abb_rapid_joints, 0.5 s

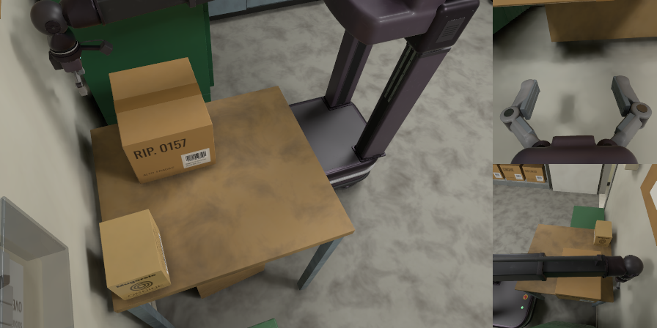R joints -8 206 186 0 -90 8, 914 122 260, 0 0 -100, 0 100 0, 70. Torso joints 705. Camera 737 892 935, -19 -50 -85, -95 32 2
MoveAbsJ [-8.1,206.4,185.8,0.0,-90.0,8.1], vmax, fine, tool0;
g_MoveTo 69.8;
Set_torso [705.3];

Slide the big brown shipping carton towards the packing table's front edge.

Set_torso [647.5];
